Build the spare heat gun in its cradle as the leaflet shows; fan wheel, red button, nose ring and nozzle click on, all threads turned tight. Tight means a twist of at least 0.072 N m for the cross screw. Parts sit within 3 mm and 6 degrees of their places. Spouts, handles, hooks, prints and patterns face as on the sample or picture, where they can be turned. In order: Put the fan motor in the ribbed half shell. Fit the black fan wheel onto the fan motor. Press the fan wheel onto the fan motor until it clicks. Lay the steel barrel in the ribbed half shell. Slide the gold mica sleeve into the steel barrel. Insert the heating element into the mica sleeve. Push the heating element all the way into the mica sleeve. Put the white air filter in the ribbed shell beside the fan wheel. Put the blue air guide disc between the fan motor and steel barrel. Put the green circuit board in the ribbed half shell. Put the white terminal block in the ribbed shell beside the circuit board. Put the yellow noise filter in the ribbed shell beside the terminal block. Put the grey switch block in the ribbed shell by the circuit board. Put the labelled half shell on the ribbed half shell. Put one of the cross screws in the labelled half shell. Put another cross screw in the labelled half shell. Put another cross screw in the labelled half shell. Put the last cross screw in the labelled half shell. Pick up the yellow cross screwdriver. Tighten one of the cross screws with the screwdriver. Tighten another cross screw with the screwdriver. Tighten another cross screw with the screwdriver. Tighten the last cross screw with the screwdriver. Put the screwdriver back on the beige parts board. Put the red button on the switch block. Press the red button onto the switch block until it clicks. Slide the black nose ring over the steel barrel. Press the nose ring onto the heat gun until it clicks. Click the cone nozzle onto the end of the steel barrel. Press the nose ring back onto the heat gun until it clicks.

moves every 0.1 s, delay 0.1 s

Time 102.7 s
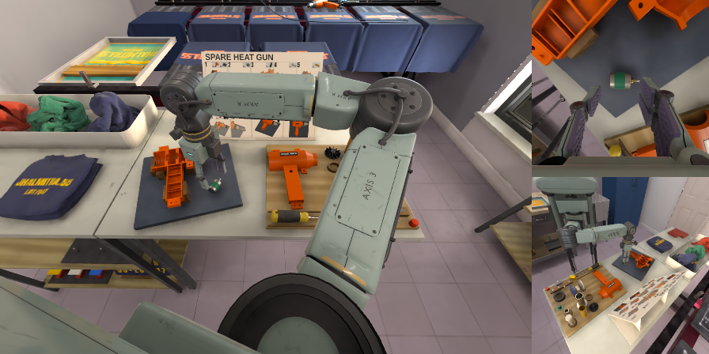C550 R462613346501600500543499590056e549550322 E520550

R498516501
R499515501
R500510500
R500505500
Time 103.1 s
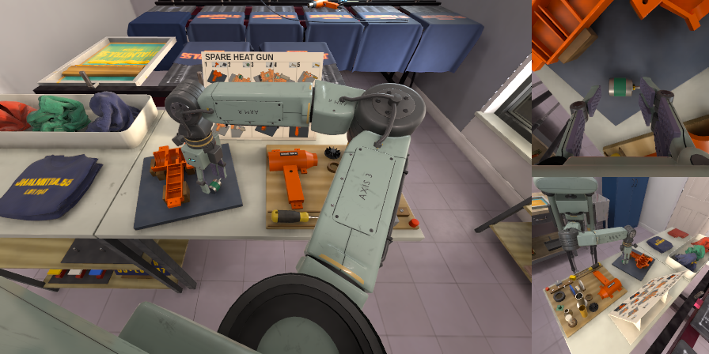C550 R461618346500600499543501590056e549553323 E520550

R500502500
hold
hold
R500500500500500500476
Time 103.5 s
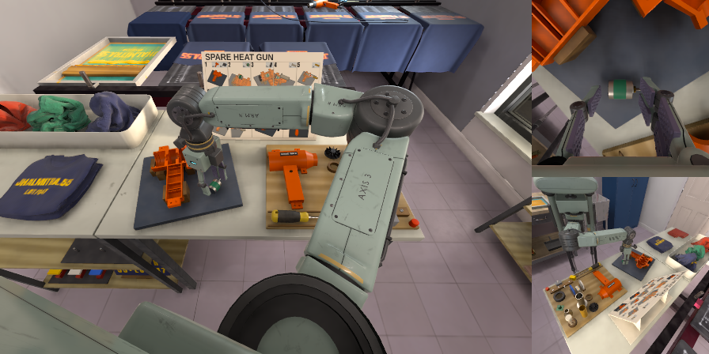C550 R462621346500600500543500590056e549554323 E520550

hold
hold
hold
hold
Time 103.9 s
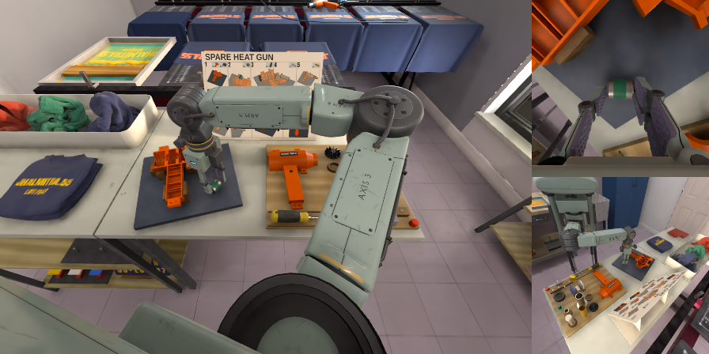C550 R462621346500600500543500590037e549554323 E520550

hold
hold
R500500500500500500496
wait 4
R500497500
R500493500
R500487500
